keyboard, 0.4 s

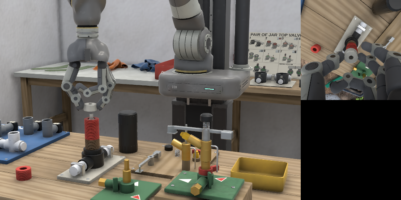R -169 264 1240, 0 100 0, 99 0 10, 30, tips 0 -27 176, 30 32 178, 0 26 180, -30 -25 119. Camera 456, 0 21 98, 100 1 0

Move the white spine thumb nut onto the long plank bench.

> a10 w39 e46 x15
